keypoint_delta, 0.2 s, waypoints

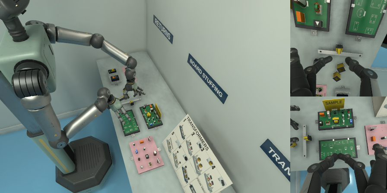R -151 963 757, 41 90 14, 33 0 -95, 0, tips 0 -10 144, 23 90 138, 0 5 146, -23 90 138. L -112 1025 958, -3 100 1, -92 -2 -39, 33, tips 0 26 145, 23 -101 131, 0 -24 147, -23 -101 131. Base. Camera 1125, 0 73 68, 100 0 0

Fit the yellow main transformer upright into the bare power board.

R500500500500500501500500501t500502499i500500500m500497499r500500500 L502528497496501502505499506t500500500i500497497m500499500r500497497 B500500500
